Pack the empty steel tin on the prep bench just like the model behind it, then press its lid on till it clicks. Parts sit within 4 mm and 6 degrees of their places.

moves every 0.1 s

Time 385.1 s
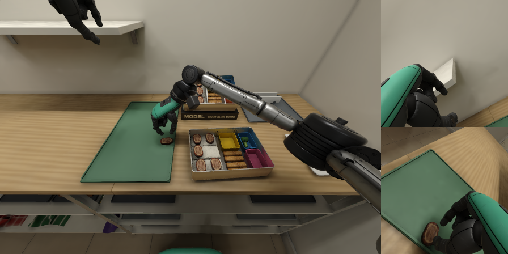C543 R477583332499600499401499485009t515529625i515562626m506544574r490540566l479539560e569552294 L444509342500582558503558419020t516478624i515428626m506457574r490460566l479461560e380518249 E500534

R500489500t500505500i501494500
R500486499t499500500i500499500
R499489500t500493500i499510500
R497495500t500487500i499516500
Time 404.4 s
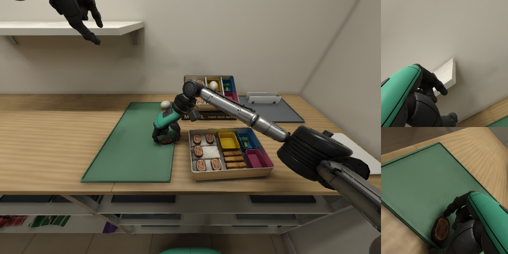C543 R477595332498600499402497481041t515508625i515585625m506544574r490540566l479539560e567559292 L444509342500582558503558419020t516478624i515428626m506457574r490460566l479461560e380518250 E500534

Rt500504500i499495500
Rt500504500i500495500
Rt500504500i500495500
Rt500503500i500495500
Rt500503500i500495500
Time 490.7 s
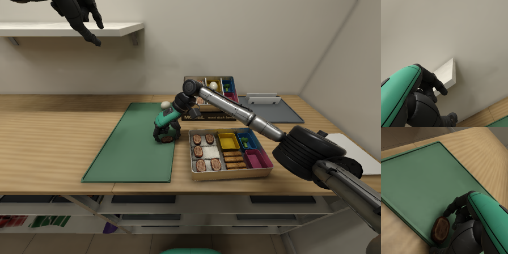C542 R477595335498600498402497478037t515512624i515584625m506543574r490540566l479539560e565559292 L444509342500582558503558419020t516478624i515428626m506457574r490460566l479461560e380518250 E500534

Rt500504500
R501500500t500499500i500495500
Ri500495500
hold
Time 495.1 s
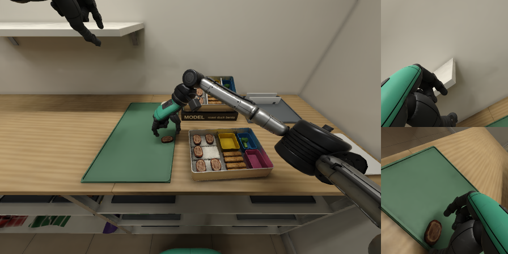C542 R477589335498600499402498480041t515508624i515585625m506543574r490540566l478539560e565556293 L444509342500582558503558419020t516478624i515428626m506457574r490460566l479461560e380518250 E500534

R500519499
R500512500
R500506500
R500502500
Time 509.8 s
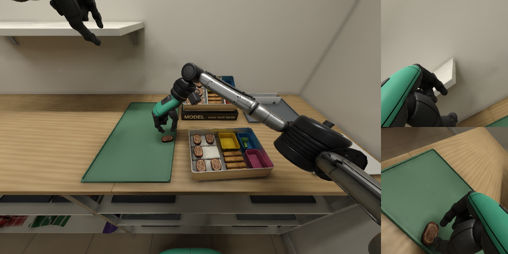C543 R477584336499600499402499479010t515527624i515561626m506544574r490540566l478539559e564553294 L444509342500582558503558419020t516478624i515428626m506457574r490460566l479461560e380518250 E500534

R500483500t500501500i500501500
R498487500t500494500i499511500
R497494500500499500500t500488500i499518500
R497499500t500483500i499520500
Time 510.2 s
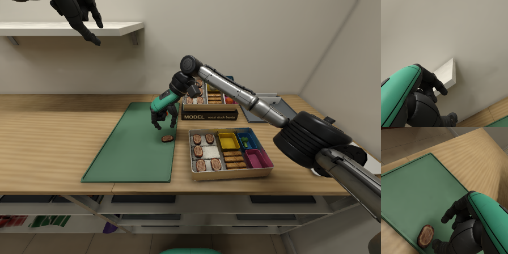C543 R476579336499600499403499478023t515521624i515573626m506544575r490540566l478539559e563551295 L444509342500582558503558419020t516478624i515428626m506457574r490460566l479461560e380518250 E500534

Rt500485500i500516499
hold
Ri500504500
hold
hold
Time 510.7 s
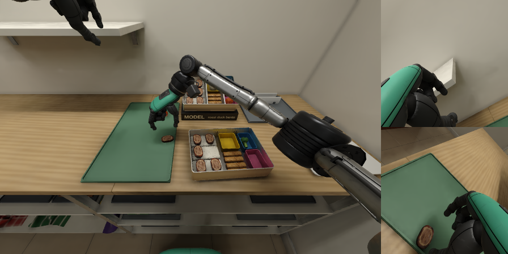C543 R476579336499600499403499478042t515508624i515585626m506544575r490540566l478539559e563551295 L444509342500582558503558419020t516478624i515428626m506457574r490460566l479461560e380518250 E500534

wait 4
R502506499
R504512499500501501500
R504519499
R502522500
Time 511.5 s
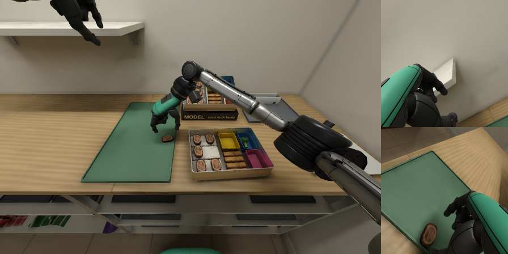C543 R477584335498600499402498479042t515508624i515585626m506544575r490540566l478539559e564554294 L444509342500582558503558419020t516478624i515428626m506457574r490460566l479461560e380518250 E500534

R500524500
R500523500
R500519500
R500513500
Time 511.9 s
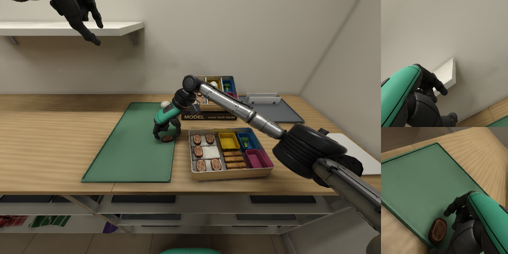C543 R477593336498600499402498479042t515508624i515585626m506544575r490540566l478539559e565558293 L444509342500582558503558419020t516478624i515428626m506457574r490460566l479461560e380518249 E500534

R500506499
R500502499
hold
R500500500
Rt500504500i500499500
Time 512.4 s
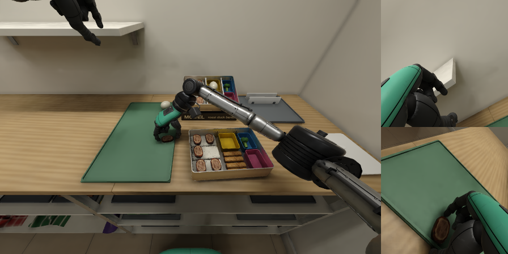C543 R477595336498600499402498479041t515508624i515585626m506544575r490540566l478539559e565559292 L444509342500582558503558419020t516478624i515428626m506457574r490460566l479461560e380518250 E500534

Rt500506500i500496500
hold
Rt500504500
Rt500503500i500496500
hold
Rt500498500i500496500
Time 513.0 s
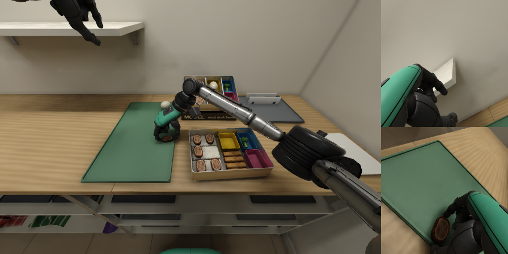C543 R477595336498600499402498479034t515514624i514582626m506544575r490540566l478539559e564559292 L444509342500582558503558419020t516478624i515428626m506457574r490460566l479461560e380518250 E500534

Ri501496500
Ri501496500
Ri500495500
Ri500495500
Ri500495500
Rt501502500i501498500
Ri501498500m500500498r500500499l501500499
Ri501497500r500500498
Rt500502500m500500498l500500498
Rm500500498
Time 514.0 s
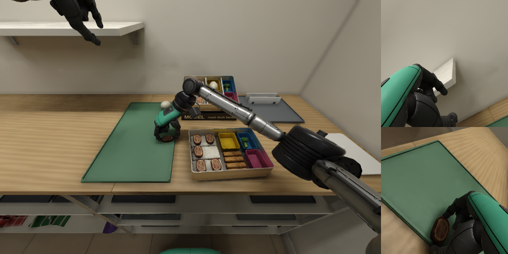C543 R477595336498600499402498479033t515514624i515580626m506544572r490540564l478539558e564559292 L444509342500582558503558419020t516478624i515428626m506457574r490460566l479461560e380518250 E500534

Rl500500499
hold
Rr500501499
hold
R500499500
R500495500
R500488500
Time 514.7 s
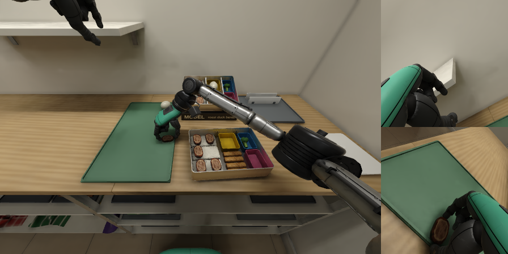C543 R477593336498600499402498479032t515515624i515579626m506544571r490541563l479539557e564559292 L444509342500582558503558419020t516478624i515428626m506457574r490460566l479461560e380518250 E500534

R500479500t500501500e500487504
R500473499500500499500t500502500i500497500
R500476500i500497500
Rt499500500i500499500m500500503r500499503l500500502
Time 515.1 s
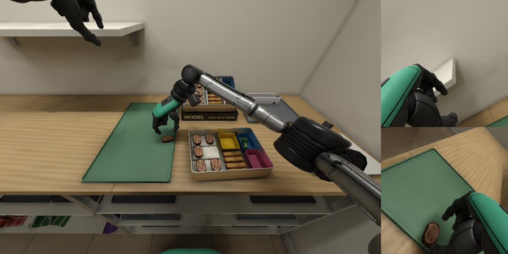C542 R477585336499600499402499479028t515516624i515575626m506544571r490541563l479539557e564554294 L444509342500582558503558419020t516478624i515428626m506457574r490460566l479461560e380518250 E500534

R500497500t500505500i500494500
Rt500505500i500494500
Ri500494500
Rt500504500i500493500
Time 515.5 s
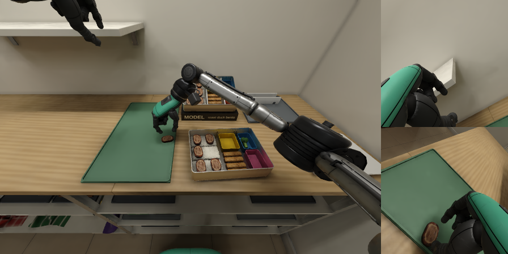C542 R477584336499600499402499479021t515521624i516569626m506544574r490540566l478539559e564554294 L444509342500582558503558419020t516478624i515428626m506457574r490460566l479461560e380518250 E500534

Rt500504500i500493500
R500500500t500504500i500493500
Rt499505500i500493500
R500499500t499505500i500493500
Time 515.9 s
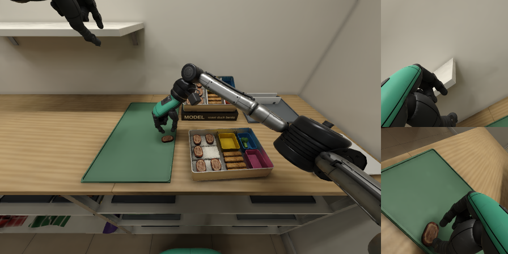C542 R477585336499600499402499479012t515526625i516561626m506544574r490540566l478539559e564554294 L444509342500582558503558419020t516478624i515428626m506457574r490460566l479461560e380518250 E500534

R500495500t500505500i501493500
R500490500t500505500i501493500
R500487499t500505500i501493499
R499487500t500501500i499507499
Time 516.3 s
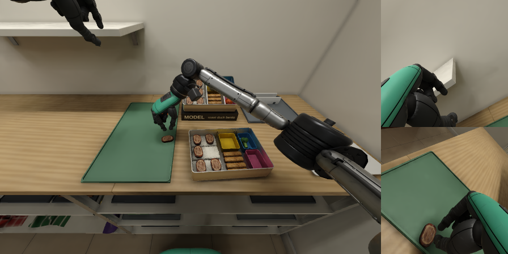C542 R477581336499600499402499479002t515532625i517552626m506544574r490540566l478539559e564552294 L444509342500582558503558419020t516478624i515428626m506457574r490460566l479461560e380518250 E500534

R498492500500499500500t500493500i498519500
R497498500500498500500t500487500i498523500
Rt500483500i499521500
R499500500t500483500i500516500
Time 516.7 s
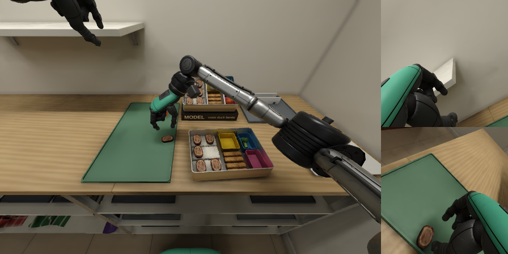C542 R476580336499600499403499477028t515517625i515577626m506544574r490540566l478539559e562551295 L444509342500582558503558419020t516478624i515428626m506457574r490460566l479461560e380518250 E500534

hold
hold
hold
hold
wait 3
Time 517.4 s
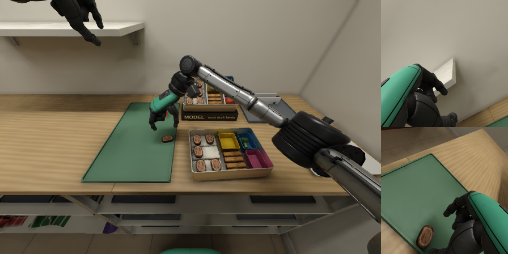C542 R476580336499600499403499477041t515508625i515585626m506544574r490540566l478539559e562551295 L444509342500582558503558419020t516478624i515428626m506457574r490460566l479461560e380518250 E500534

R502506500
R504512500500500501500
R504519500
R502522500
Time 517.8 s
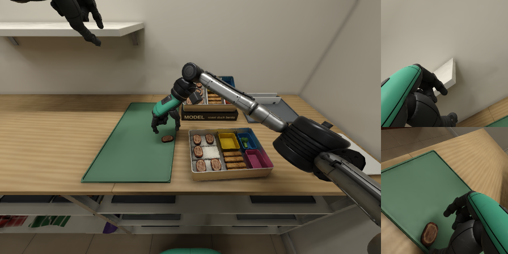C542 R477585336498600499403498477041t515508625i515585626m506544574r490540566l478539559e564554294 L444509342500582558503558419020t516478624i515428626m506457574r490460566l479461560e380518250 E500534

R500524500
R500523500
R500519499
R500513500
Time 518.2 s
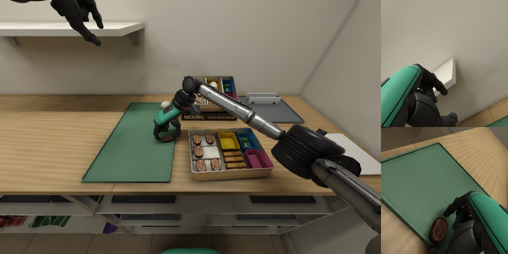C542 R477594336498600499403498477041t515508625i515585626m506544574r490540566l478539559e564558293 L444509342500582558503558419020t516478624i515428626m506457574r490460566l479461560e380518250 E500534

R500506500
hold
hold
Rt500505500i500498500
hold
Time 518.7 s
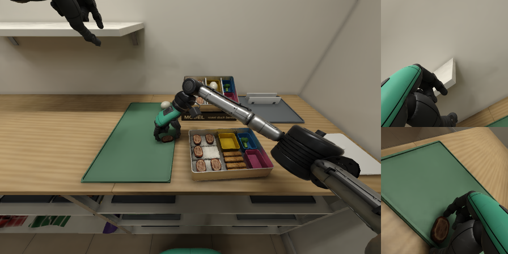C542 R477595336498600499403498477039t515511625i515584626m506544574r490540566l478539559e564559293 L444509342500582558503558419020t516478624i515428626m506457574r490460566l479461560e380518250 E500534

Rt500505500
Rt500504500i500498500
Ri500497500
Rt500498500
hold
Ri500496500
hold
Ri500495500
Ri500494500
Ri500498500
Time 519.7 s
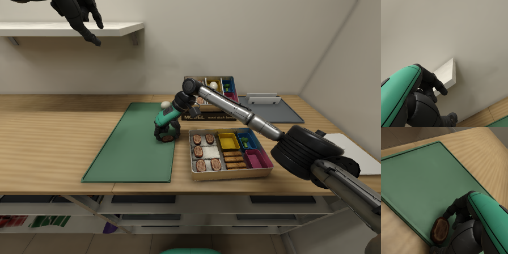C542 R477595336498600499403498477035t515512625i515579626m506544574r490540566l478539559e564559293 L444509342500582558503558419020t516478624i515428626m506457574r490460566l479461560e380518250 E500534

Rt500502499i500498499m500500499r500500499l501500499
R501501500t500502500m500500498r500501498
Rt500503500i500496500
Ri501496500m500500498l500500499
Rr500500499
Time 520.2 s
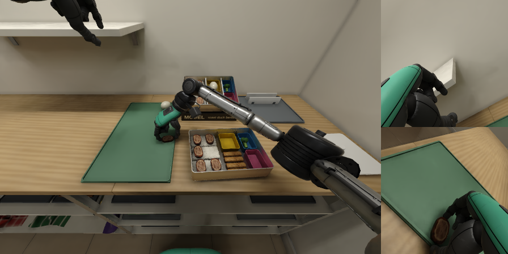C542 R477595336498600499403498477033t515514625i515579626m506544572r490541564l479539558e564559293 L444509342500582558503558419020t516478624i515428626m506457574r490460566l479461560e380518250 E500534

hold
hold
R501494500
R501488500
R500479500500500499500
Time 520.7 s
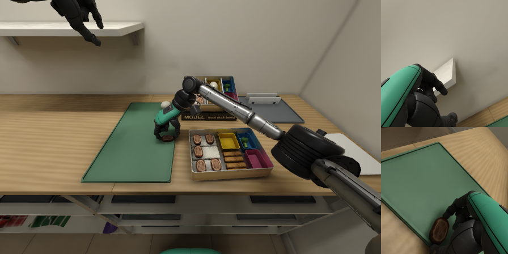C542 R477593336498600499403498477031t515514625i515578626m506544571r490540564l479539558e564558293 L444509342500582558503558419020t516478624i515428626m506457574r490460566l479461560e380518250 E500534

R500474500e499484505
R499476500t500502500i500497500
R500487500
Rt500503500i500497500m500500503r500500502l500500502
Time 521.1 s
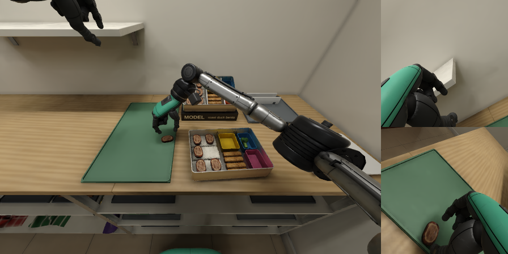C542 R477585336499600499403499477028t515516625i515574625m506544571r490540564l479539558e564553294 L444509342500581558503558419020t516478624i515428626m506457574r490460566l479461560e380518250 E500534

Rt500505500i500495500
Rt500505500i500495500r500500502
Rt500505500i500495500
Rt500505500i500495500
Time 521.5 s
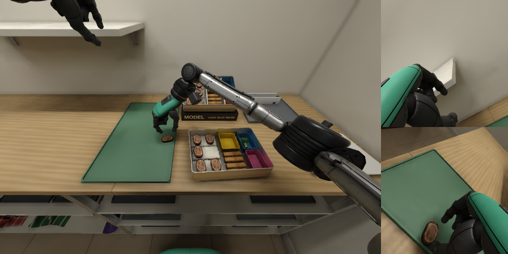C542 R477584336499600499403499477021t515521625i516569626m506544574r490540566l478539560e564553294 L444509342500582558503558419020t516478624i515428626m506457574r490460566l479461560e380518250 E500534

Rt500505500i500495500
Rt500505500i500495500
R500497500t500505500i500495500
R500493499t500505500i500494500
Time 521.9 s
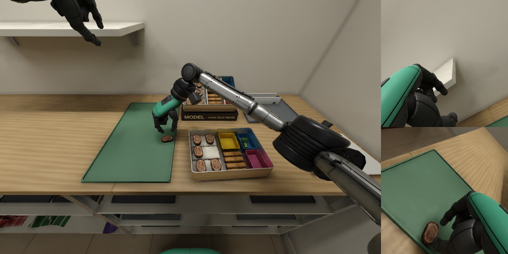C542 R477584336499600499403499477012t515526625i516563626m506544574r490540566l478539560e563553294 L444509342500582558503558419020t516478624i515428626m506457574r490460566l479461560e380518250 E500534

R500489499t500505500i500494500
R500487500t500501500i500499500
R498489500t499494500i499510500
R496494500500499500500t499488500i499517500
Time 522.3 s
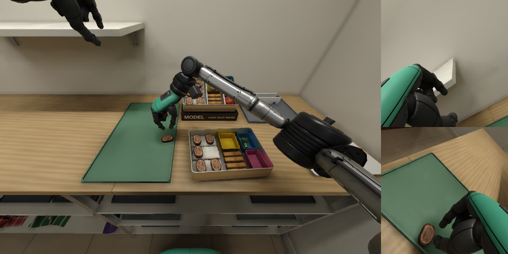C542 R477580336499600499403499477009t515529625i516561626m506544574r490540566l478539560e563551295 L444509342500582558503558419020t516478624i515428626m506457574r490460566l479461560e380518250 E500534

R496499499t500484500i500520500
Rt500484500i500518500
hold
hold
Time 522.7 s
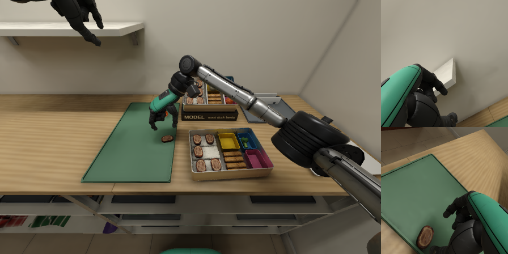C542 R476580336499600499403499476038t515511625i515584626m506544574r490540566l478539560e562551295 L444509342500582558503558419020t516478624i515428626m506457574r490460566l479461560e380518250 E500534

hold
hold
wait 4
R503505500
R504512500500500501500
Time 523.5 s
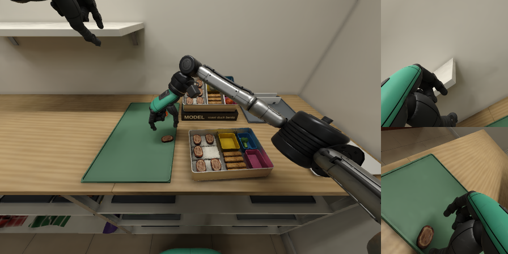C542 R476580336499600499403499476041t515509625i515585626m506544574r490540566l478539560e562551295 L444509342500582558503558419020t516478624i515428626m506457574r490460566l479461560e380518250 E500534

R504519500
R502522500
R501524500
R500523500
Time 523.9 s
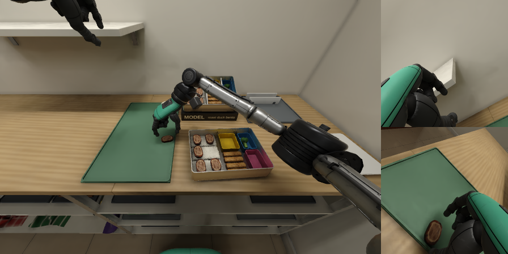C542 R477589336498600499403498476041t515509625i515585626m506544574r490540566l478539560e564556293 L444509342500582558503558419020t516478624i515428626m506457574r490460566l479461560e380518250 E500534

R500519500
R500513500
R500507500
hold
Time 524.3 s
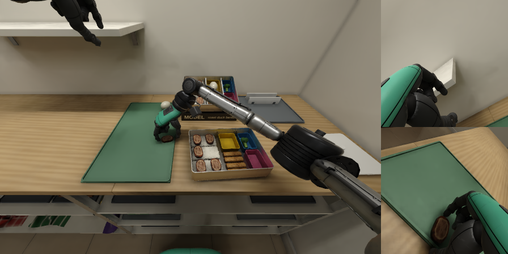C542 R477595336498600499403498476041t515509625i515585626m506544574r490540566l478539560e564559293 L444509342500582558503558419020t516478624i515428626m506457574r490460566l479461560e380518250 E500534

hold
Rt501502500i500499500
Rt500505500i500497500
hold
Rt500504500
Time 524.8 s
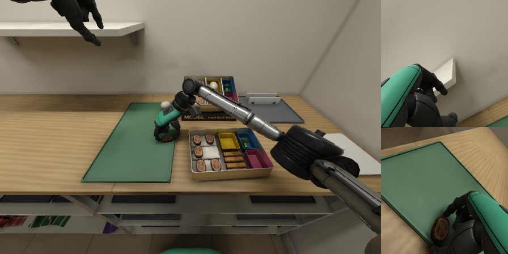C542 R477595336498600499403498476035t515513625i515583626m506544574r490540566l478539560e564559293 L444509342500582558503558419020t516478624i515428626m506457574r490460566l479461560e380518250 E500534

Rt500503500i500496500
hold
Rt500498500
Ri500496500
hold
Ri500495500
hold
Ri500494500
Rt500502499i500497499m500500499l500500499
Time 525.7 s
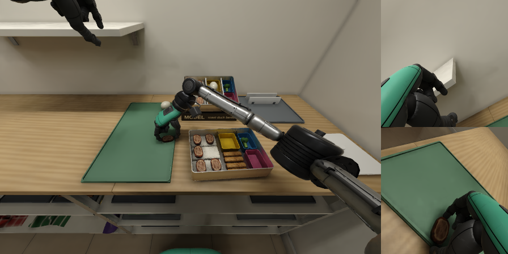C542 R477595336498600499403498476035t515512625i515579626m506544574r490540566l478539560e564559293 L444509342500582558503558419020t516478624i515428626m506457574r490460566l479461560e380518250 E500534

Rm500500498r500500499
Rt500501500r500500498l501500498
Rm500500498
hold
Rr500500499
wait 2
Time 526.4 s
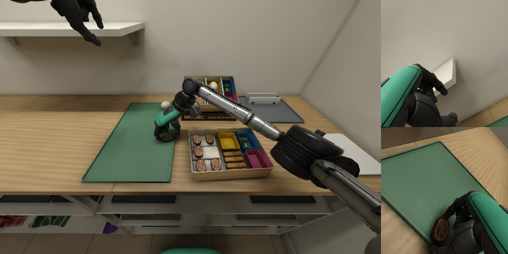C542 R477595336498600499403498476034t515513625i515579625m506544572r490540564l479539558e564559293 L444509342500582558503558419020t516478624i515428626m506457574r490460566l479461560e380518250 E500534

R500494500
R500487500
R500478500500500499500
R500473499t500502500i500497500e500484505
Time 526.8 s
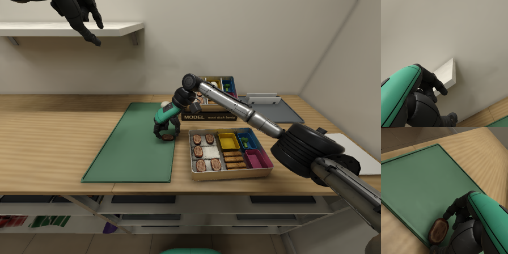C542 R477590336499600499403498476033t515513625i515577625m506544572r490540564l479539558e563557293 L444509342500582558503558419020t516478624i515428626m506457574r490460566l479461560e380518250 E500534

R500476499
R500487500t500502500
R500497500t500503500i500498501m500500503r500500503l500500502
Rt500505500i500496501
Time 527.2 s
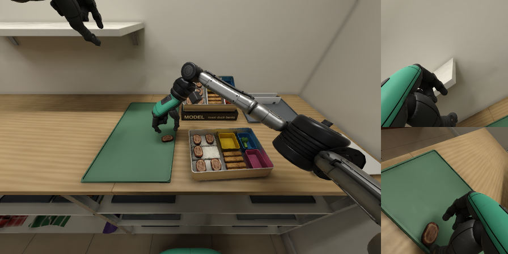C542 R477584336499600499403499476029t515515625i515575625m506544572r490540564l479539558e563553294 L444509342500582558503558419020t516478624i515428626m506457574r490460566l479461560e380518250 E500534

R500500500t500505500i500495500r500500502
Rt500505500i500493500
Rt500505500i500493500
Rt500505500i500494500
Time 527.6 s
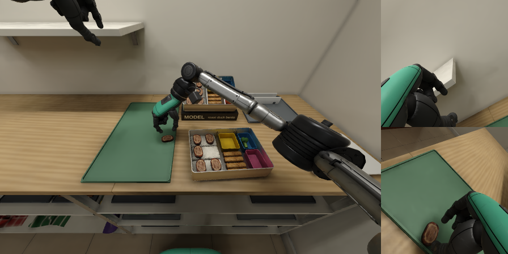C543 R477584336499600499403499476020t515521625i515568626m506544574r490540566l479539559e563553294 L444509342500582558503558419020t516478624i515428626m506457574r490460566l479461560e380518250 E500534

Rt500505500i501493500
R500497500t500505500i501493500
R500494500t500505500i501494500
R500490499t500506500i501493500
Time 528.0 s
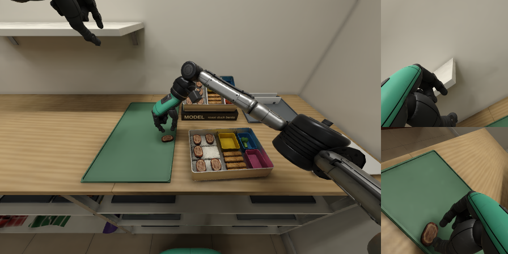C543 R477583336499600499403499476010t515527625i516560626m506544574r490540566l479539559e563553294 L444509342500582558503558419020t516478624i515428626m506457574r490460566l479461560e380518250 E500534

R500487499t500506500i501494500
R499488500t500497500i499509500
R497495501500501500500t500490499i499517499
R496500500t500484499i499522499
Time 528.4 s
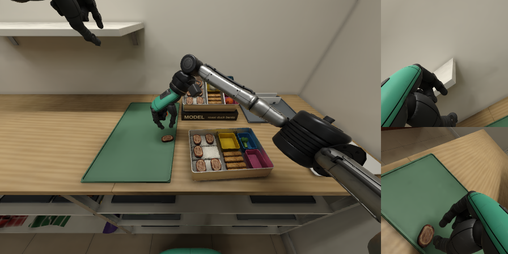C542 R477579336499600499403499477012t515527625i516564626m506544574r490540566l479539559e562551295 L444509342500582558503558419020t516478624i515428626m506457574r490460566l479461560e380518250 E500534

Rt499482500i499520500
Rt500486500i500514500
Ri500507500
hold
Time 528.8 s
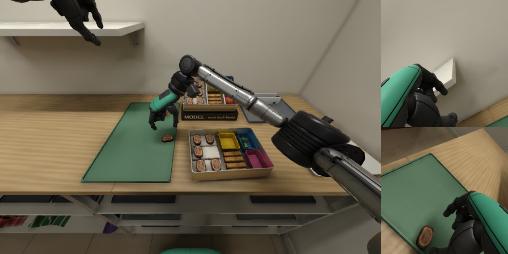C543 R476580336499600499403499477040t515509624i515585626m506544575r490540566l479539559e562551295 L444509342500582558503558419020t516478624i515428626m506457574r490460566l479461560e380518250 E500534

Rt500499500
hold
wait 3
R502506500500500501500
R504512500
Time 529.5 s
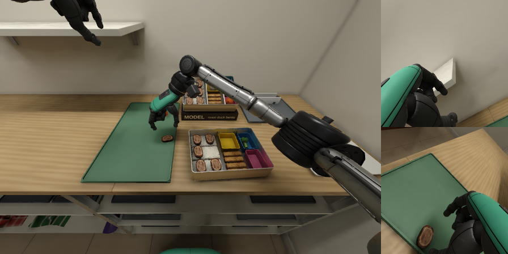C542 R476580336499600499403498477041t515508624i515585626m506544575r490540566l479539559e563551295 L444509342500582558503558419020t516478624i515428626m506457574r490460566l479461560e380518250 E500534

R504519500
R502522500
R500524500500501500500
R500523500
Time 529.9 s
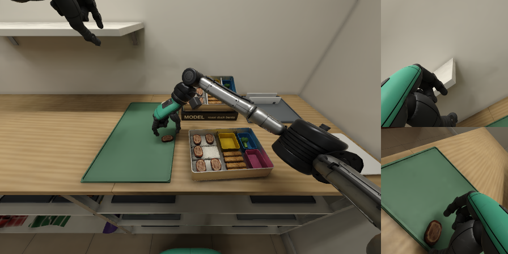C543 R477589336498600499403498477041t515508624i515585626m506544575r490540566l479539559e564556293 L444509342500582558503558419020t516478624i515428626m506457574r490460566l479461560e380518250 E500534

R500519500
R500513500
R500506500
hold
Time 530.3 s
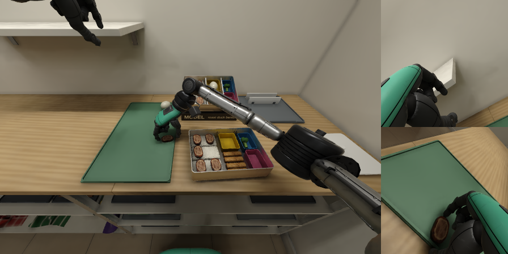C543 R477595336498600499402498478041t515508624i515585626m506544575r490540566l479539559e564559293 L444509342500582558503558419020t516478624i515428626m506457574r490460566l479461560e380518250 E500534

hold
R500500499
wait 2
R500501500t500503500i500498500
Rt500505500i500495500
Rt500505500
